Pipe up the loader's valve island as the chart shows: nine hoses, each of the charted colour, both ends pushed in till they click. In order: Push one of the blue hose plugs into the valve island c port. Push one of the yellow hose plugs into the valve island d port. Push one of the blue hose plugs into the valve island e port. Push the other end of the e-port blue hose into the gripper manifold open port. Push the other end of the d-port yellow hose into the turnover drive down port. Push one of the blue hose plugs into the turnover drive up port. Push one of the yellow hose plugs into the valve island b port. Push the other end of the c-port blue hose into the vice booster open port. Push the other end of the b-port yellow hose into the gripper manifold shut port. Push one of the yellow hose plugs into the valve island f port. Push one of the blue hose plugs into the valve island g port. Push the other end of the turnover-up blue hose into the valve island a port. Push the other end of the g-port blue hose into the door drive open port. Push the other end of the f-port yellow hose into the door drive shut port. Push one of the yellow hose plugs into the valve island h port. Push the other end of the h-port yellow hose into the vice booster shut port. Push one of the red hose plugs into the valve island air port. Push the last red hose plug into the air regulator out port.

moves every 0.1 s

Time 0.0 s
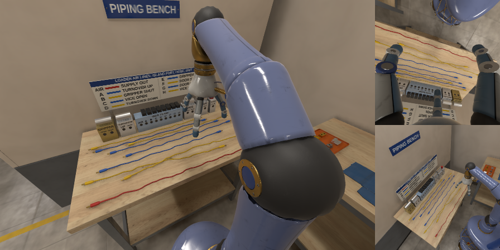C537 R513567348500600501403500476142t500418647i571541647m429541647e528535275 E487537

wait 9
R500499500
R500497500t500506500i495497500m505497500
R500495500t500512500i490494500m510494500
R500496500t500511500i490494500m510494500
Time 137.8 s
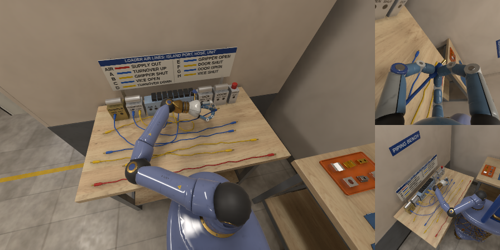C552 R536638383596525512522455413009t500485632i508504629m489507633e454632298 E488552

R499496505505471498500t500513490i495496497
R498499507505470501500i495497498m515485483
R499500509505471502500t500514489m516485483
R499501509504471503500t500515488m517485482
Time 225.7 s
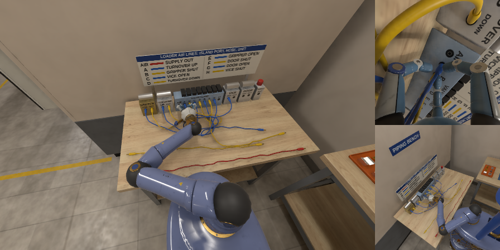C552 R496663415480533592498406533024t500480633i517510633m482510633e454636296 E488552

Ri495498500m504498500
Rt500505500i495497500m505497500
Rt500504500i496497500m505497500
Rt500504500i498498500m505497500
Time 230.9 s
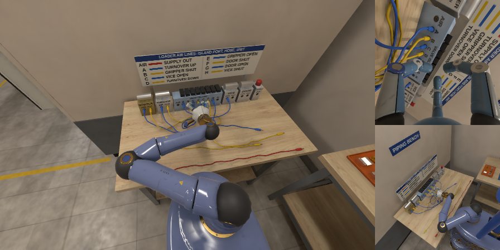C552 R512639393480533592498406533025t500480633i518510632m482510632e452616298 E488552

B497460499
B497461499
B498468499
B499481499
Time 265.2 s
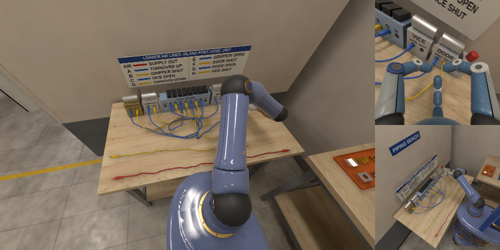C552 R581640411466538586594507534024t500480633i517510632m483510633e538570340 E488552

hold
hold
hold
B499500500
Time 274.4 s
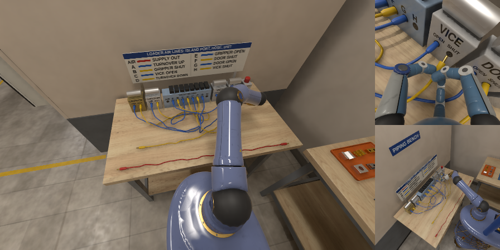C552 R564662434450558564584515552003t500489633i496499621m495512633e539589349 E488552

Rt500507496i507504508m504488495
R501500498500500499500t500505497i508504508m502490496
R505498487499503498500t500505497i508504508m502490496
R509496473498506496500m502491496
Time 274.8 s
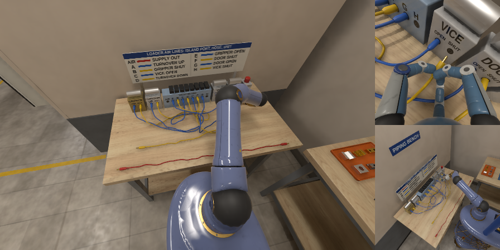C552 R565662430453559566586513549001t500488635i500500625m493511635e537587348 E488552

R513496463496511494500t500505497i507504507m502492496e477473490
R517497458494516492500t500505497e471472488
R521499454493521490500m502492497e468471485
R524500451492524488500t500505497e466473483
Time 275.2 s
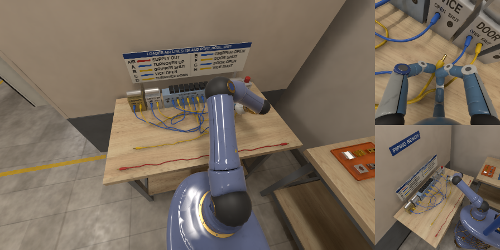C552 R574661412480569570597504524004t500487635i503502628m493511635e526574343 E488552

R525502451491525487500i505502505m501492497e465480484
R525504454491525487500e465487486
R525506457491525487500t500505497m502493496
R525508460491525487500e477491487
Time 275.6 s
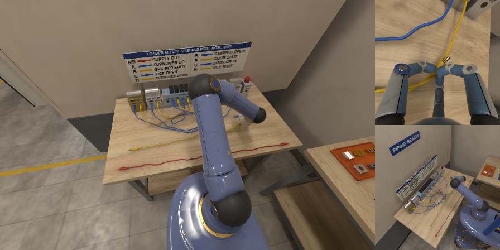C552 R587663392518577562598487487006t500487636i506503630m491511636e513568337 E488552

R522511465491524487500e486491489
R519514469492522488500e489497494
R514518477494518490500i501501501e490507502
R509520485495514493500m504495497e491514507
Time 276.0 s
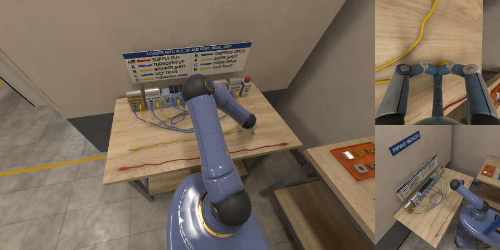C552 R595670380546577545588470462001t500491633i507504632m493505633e508567334 E488552

R504513493497508496500t500499499i501501500m499500499e494511505
R501504498m499500500
hold
R500500500
R500500500t500499500i501501501m499501500
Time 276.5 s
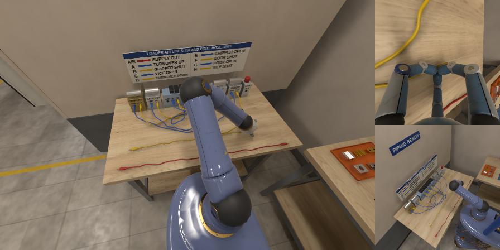C552 R595672379549576542585468458003t500490633i508505632m492505633e506570336 E488552

R501499500499504501500t500493500i506503501m494504500
R501497500499511503500t500490500i509505500m491505500e522477491
R502495500498514504500
R502495500498514504500
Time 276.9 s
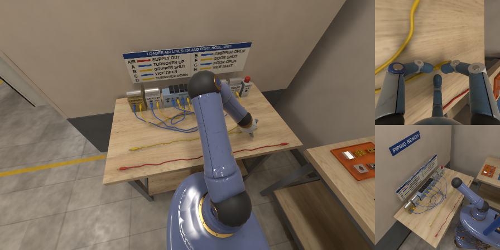C552 R596671378552579534580470448020t500481633i515509632m485509633e514562333 E488552

R502495501498515503500
R502495501498515504500e527486491
R502495500498515504500e524490494
R501496500498514504500e520494496
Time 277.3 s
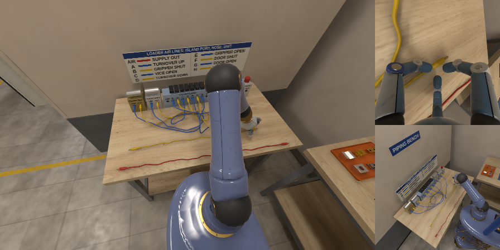C552 R597669378553582519568472432024t500480633i517510632m483510633e525556329 E488552

R501496500498510503500e513497498
Re506499499
R500500500
hold
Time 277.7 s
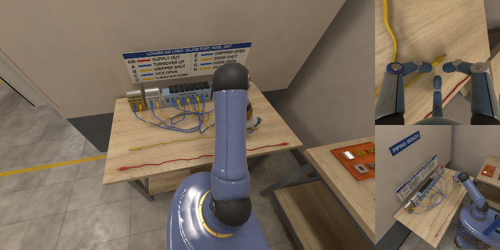C552 R597668378553584513562473427024t500480633i517510632m483510633e528555329 E488552

hold
R507508502500502500500
R515519505501504500500
R514519505501503500500
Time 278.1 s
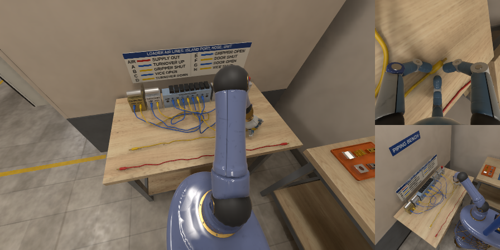C552 R601673379553584512559473424024t500480633i517510632m483510633e530559332 E488552

hold
hold
R500499500500500500500
hold
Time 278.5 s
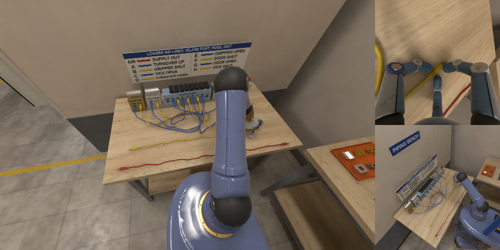C552 R602674379553584512559473424024t500480633i517510632m483510633e531561334 E488552

R500500500
R500502500
R500505500500501500500t500502500i499500500m501499500
R500505500t500505500i496498500m504497500
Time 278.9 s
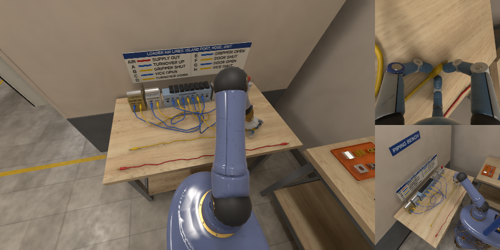C552 R602675380553584512559474423022t500481632i517510632m484510632e531561334 E488552

hold
Rt500504500i496497500m504497500
Rt500504500i501500500m504497500
Rt500500499i498499499m501499499
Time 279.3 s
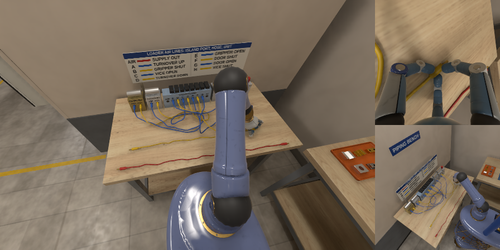C552 R602675380553584511559473423016t500485632i516509632m488508633e531561334 E488552

Rt500502498i495497497m503497496
R501500499500500497500m503497497
R501494499501500493500
R500485500502500489500i498499500e459510504
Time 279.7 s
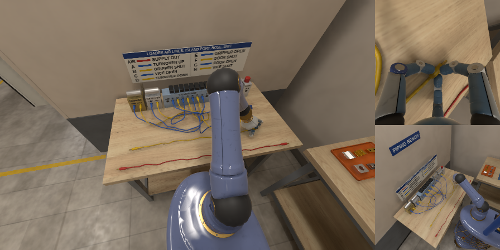C552 R602673379558580512557471423012t500485631i511506630m488508632e526563335 E488552

R499479499502500487500t500503499i499500501m504496498e450513502
R499483500502500490500t500504498i499500500m505495496e463512501
Rt500505498i498499500m506494496e482507500
Rt500506497i497498499m507494495
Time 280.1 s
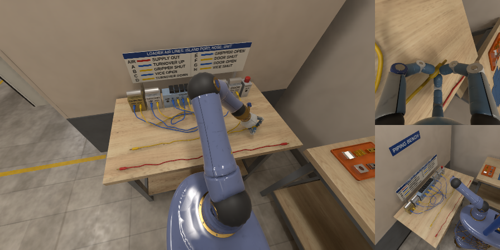C552 R602667379567573514553467422011t500486632i511506630m488508632e512566335 E488552

Ri496498499
R500499500t500507496i496498498m508492493
R497490503501500492500t500507495m509492492
R492477508503500482500t500508495m510491492e437538499
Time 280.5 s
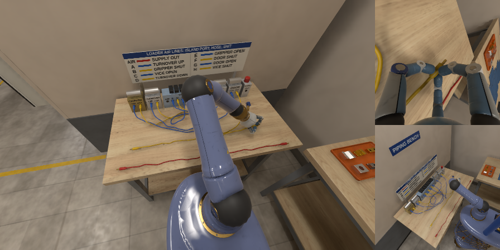C552 R601664380572568515550463422010t500486632i509505629m489508633e507569335 E488552

R482469519505498476500t500508494i497498499m510490491e422556494
R475469530507495476500t500509494i497498499m511490490e427565488
R473477533509488483500t500509493i496498499m511489489e444555484
R475485530510479491500t500510493m512488488
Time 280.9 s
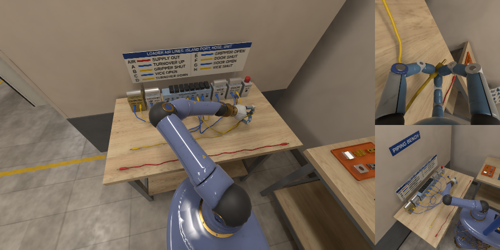C552 R593653391585545528547458423009t500486632i509505629m489508633e479591331 E488552

R480490525510474497500t500510492i495498498
R483493523509472500500t500511492i495497498m513487487
R485496522508472503500t500512491m513487486
R485498521507472505500i495497498m514486485
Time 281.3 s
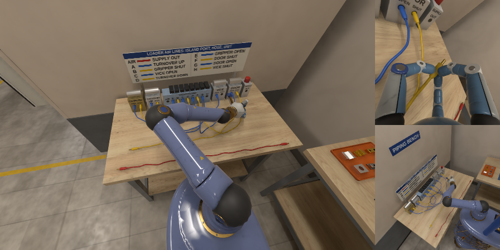C552 R584650403567539564575467442009t500486632i508505629m489508633e476592329 E488552

R486500521505471507500
R486501521503471508500t500513490i494497498m515485483
R487501521502471509500
R487502521501472510500t500514489i494496498m516484482e548488521
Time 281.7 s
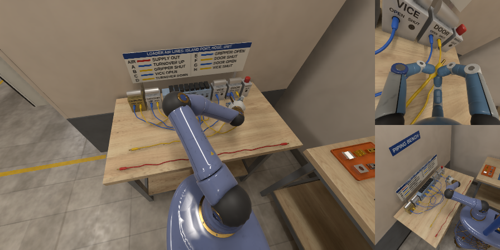C552 R576650414526540588596480481008t500486632i507504629m488508633e491584336 E488552

R488504521499472511500t500515488m517484481e549495521
R488505521497471512500t500516487i494496497m518484479e550499520
R489506522495472512500t500515488i495496498e551506519
R489508522493472511500i496497499e549512517
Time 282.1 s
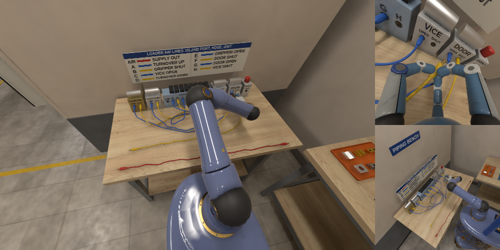C552 R569653424483546587598496521008t500486633i506504628m488507633e510584344 E488552

R490510522491474510500e547517515
R491512522489476509500i498498501m517484480e545522513
R493515520488480506500i498499502e538525510
R494517518488486504500t500515490i489493491m519488484
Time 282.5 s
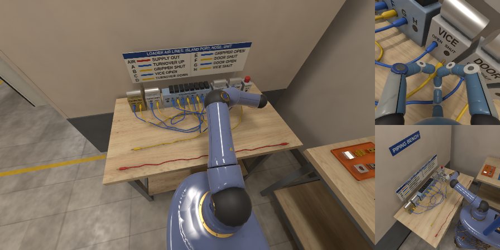C552 R564659432452556568586512550008t500486633i506504628m488507633e528593350 E488552

R496512512491492502500
R499505504
Rt500514490i494497498m518487484
Rt500512492i500500504m513485487
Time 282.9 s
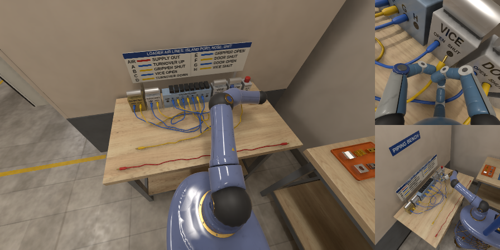C552 R564662434449559563583516553003t500489632i496498620m496512632e533597351 E488552

R500499501t500511494i503502506m509486490
Rt500509495i505503507m506487493
Rt500508496i507504508m504488494
Rt500506497i508504509m503488496
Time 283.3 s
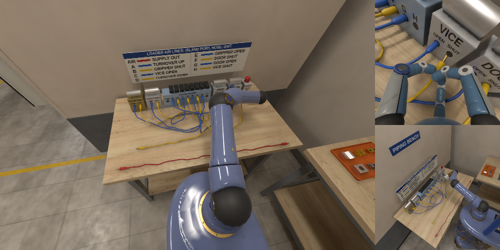C552 R564662434449559563583515553002t500489634i497499622m495512633e533597351 E488552

Rt500505497i508504508m501490496
Ri508504508m502490496
Rt500505497m502491496
hold
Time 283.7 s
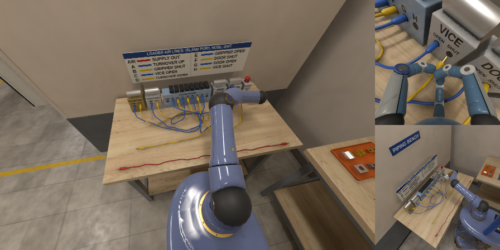C552 R564662434449559563583515553001t500488635i501501625m493511635e533597351 E488552

R500500499t500505497i507504506m502492496
R504499489500502499500t500505497i506503506
R510497476499506497500i506503506m502493497
R516496466497510495500t500505497e478482495
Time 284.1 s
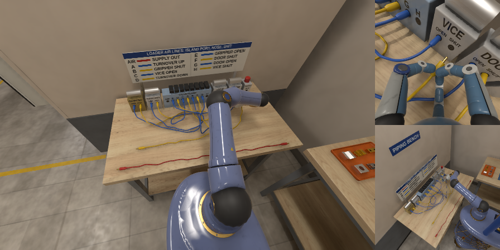C552 R567661427455561565587513548005t500487635i504503629m491510636e530594350 E488552

R523497461495515492500e475482494
R530499458493519490500e473484493
R535501455492523488500m503494496e472487492
R538502455492525487500e472492493
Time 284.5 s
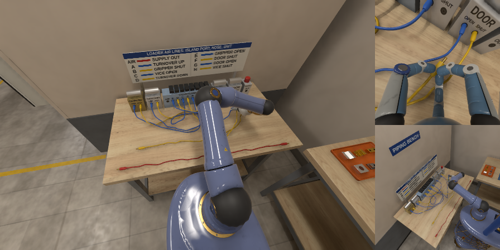C552 R579661411481570569597504523006t500487636i506504630m491510636e518587347 E488552

R540503457492525487500t500505497e476493493
R540505459492526487500e485485491
R539508461492526487500e492478489
R535512465492525487500e497479490
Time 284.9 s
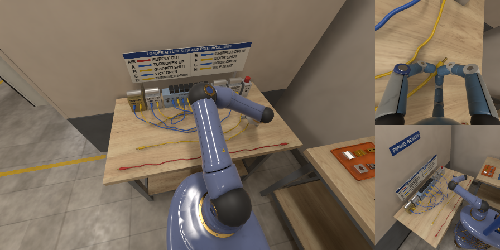C552 R600664392524577559597484482007t500487636i507504631m490510636e513581344 E488552

R532515470492524487500e500485493
R524518477493520489500e503492497
R516520484494515492500e504498500
R508514491496509496500e503502501
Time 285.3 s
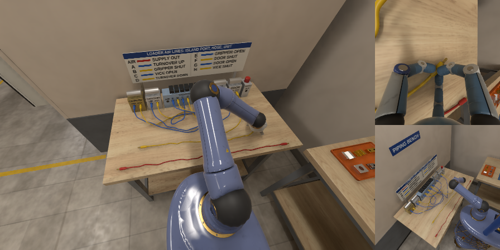C552 R609672382547577543586469460007t500487636i507504631m490510636e514577342 E488552

R503506497e500502501
R501501499500501499500
hold
hold
Rt500504497m503495497
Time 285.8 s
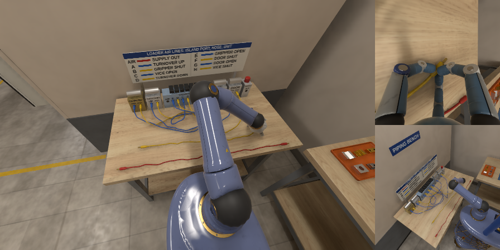C552 R610673382549576542585468458007t500487636i507504631m490510636e514578343 E488552

Rt500502499m501498499
Rt500499500m499500500
Ri501501500m499501500
Rt500498500i502501500m498501500
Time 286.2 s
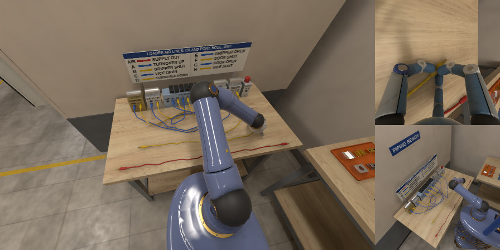C552 R610673382549576542585468458009t500486636i507504632m489510636e514578343 E488552

Rt500497500i503502500
Rt500496499i505503500m496501499
Rt500493498i508505501m493502498
Rt500496498m495500498
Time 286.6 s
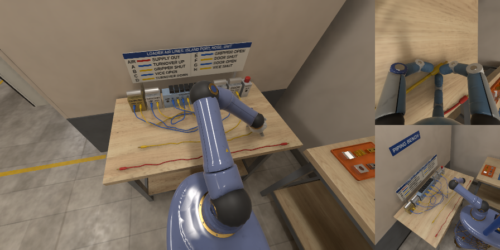C552 R610673382549576542585468458018t500481635i512507632m485511635e514578343 E488552

Rt500498498m497499498
Ri502501500
Rm500499499
R499499500i501500500
R498494499e505486494
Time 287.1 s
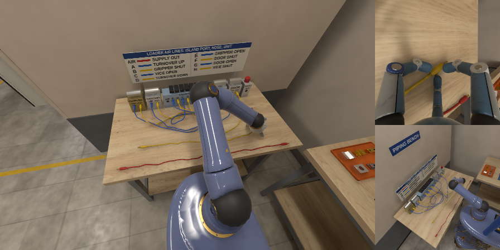C552 R610673382549576542585468458024t500479633i517510632m483510633e514578343 E488552

R497488498t500501500e508475489
R498489497
hold
hold
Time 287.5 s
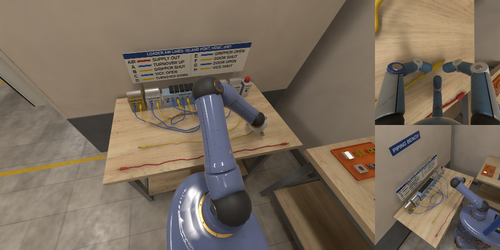C552 R609669381549576542585468458024t500480633i517510632m483510633e516572340 E488552

hold
R484485498499490500500e500478485
R466472496498480500500
R453473493499474499500
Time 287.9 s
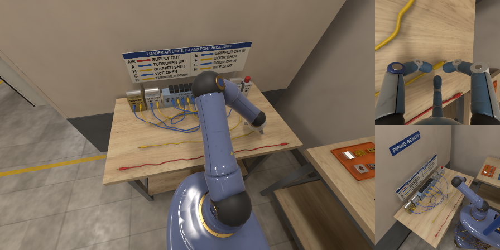C552 R602663380543577548590467471024t500480633i517510632m483510633e514563334 E488552

R447481493499471499500e481475473
R443487493498471500500e483478473
R442489492498472500500e486479471
R441491491498473500500e488480471
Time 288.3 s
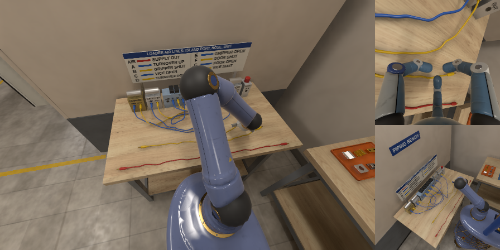C552 R577656377522577560593465511024t500480633i517510632m483510633e506553321 E488552

R440493491498473500500e490481471
R441495492498473500500e493483472
R440495492498473500500e495484472
R441496491498473500500e496486473
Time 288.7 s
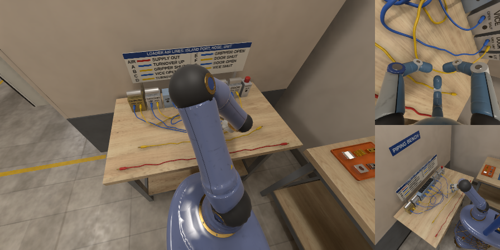C552 R554654374501579562583465543024t500480633i517510632m483510633e502546308 E488552

R441497491498474500500e498488475
R439497491498474501500e499490477
R439498490498473501500e498492480
R440499490498473500500e497495484
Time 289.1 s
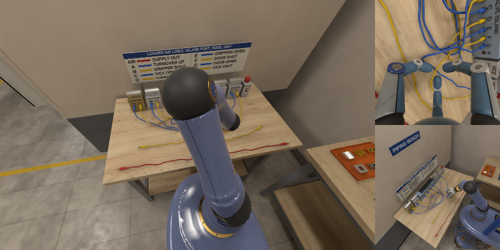C552 R524653369476580554556466575024t500480633i517510632m483510633e501541298 E488552

R441499491498474500500e496497487
R440500490498473500500e493499491
R440501490498473500500e490502494
R440502490498473500500e487505497
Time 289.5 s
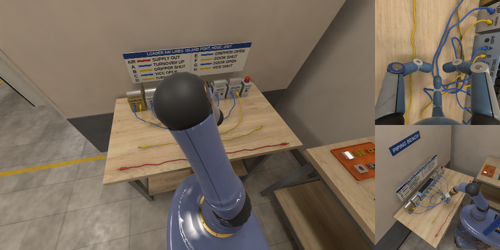C552 R498653365459582539523467592024t500480633i517510632m483510633e498541293 E488552

R440503490498472500500e484508500
R440504490498472501500e480511503
R440505490498471501500e478514506
R440507490498470500500e476518508
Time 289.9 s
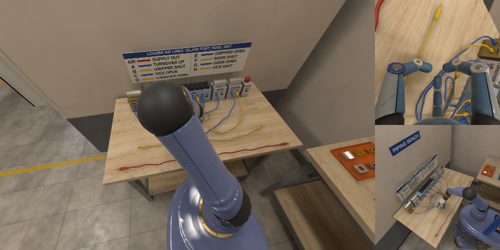C552 R471655360448583517483470594024t500480633i517510632m483510633e490545294 E488552

R444510490498470500500e475521511
R455514491498474500500e477522513
R469515494499480501500
R484510497499489501500
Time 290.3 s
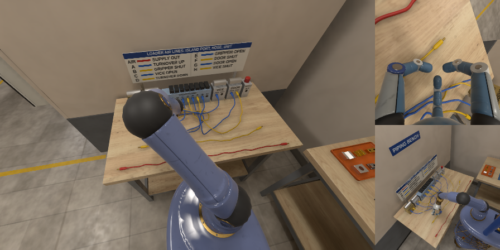C552 R452660356446584495449473582024t500480633i517510632m483510633e480554298 E488552

R495504499
hold
hold
R482511491500499500500
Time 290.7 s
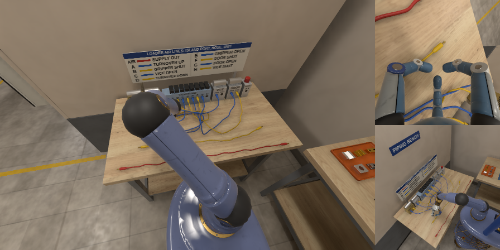C552 R450661356446584493447473580024t500480633i517510632m483510633e479555299 E488552

R466523482500497500500
R469529484
R482529490500499501500
R492519496
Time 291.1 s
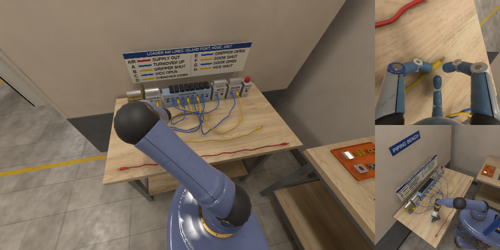C552 R438673349446584491444473578024t500480633i517510632m483510633e472562299 E488552

R497506499
R500500499501500500500
hold
hold
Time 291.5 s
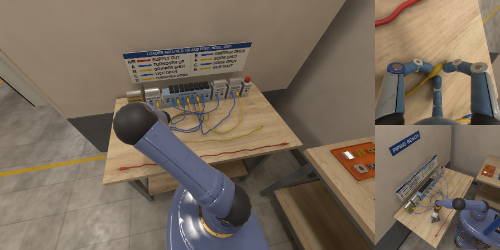C552 R438674349446584491444472578024t500480633i517510632m483510633e472562299 E488552

R500503500500499500500e496505500
R500506500t500503500i498499500m503498500
R499505500t500505500i496498500m504497500
Rm504497500
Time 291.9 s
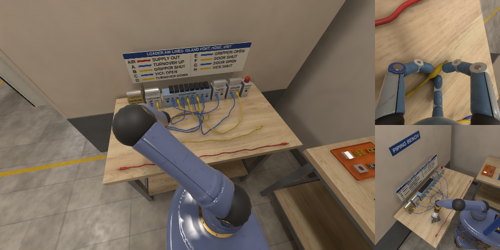C552 R438675349446584491443473578019t500483632i516509633m485510633e470564299 E488552

Rt500504500i496498500m504497500
Rt500499500i500499500m504497500
Rt500502498i496497497m503497497
R500503500i495497497m503497496
